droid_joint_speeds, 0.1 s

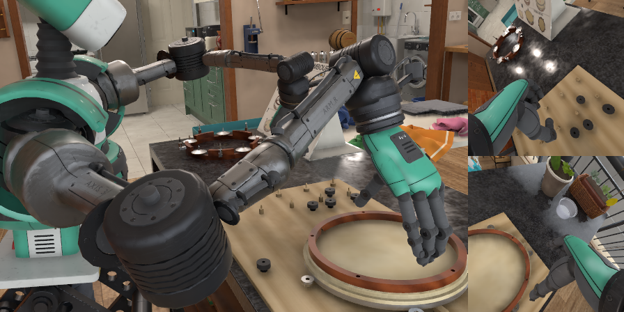R joints 81 62 -57 102 66 -111 94, 495 -328 159, -9 28 -95, 45 -84 -29, 96, tips 15 -12 123, 21 106 124, 4 106 125, -13 107 122, -28 104 102. L joints 109 31 -100 91 89 -105 147, 511 131 111, 2 -27 -96, -1 -96 27, 31, tips 16 -15 108, 16 -79 108, 6 -43 74, -10 -40 66, -21 -39 59. Torso joints 278. Base. Camera 193 -840 444, 16 94 -30, 98 -19 -6

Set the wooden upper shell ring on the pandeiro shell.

[-0.02, -0.49, -0.13, -0.66, -0.13, -0.01, 0.35, 0.00, 0.000, 0.000, 0.000, 0.000, 0.000, 0.000, 0.000, 0.000, 0.000, 0.000, 0.000, 0.000, 0.000, 0.000, 0.000, -0.17, -0.84, 0.17, -0.80, 0.16, -0.01, 0.28, 0.68, 0.000, 0.000, 0.000, 0.000, 0.000, 0.000, 0.000, 0.000, 0.000, 0.000, 0.000, 0.000, 0.000, 0.000, 0.000, 0.004, 0.000, 0.000, 0.00]
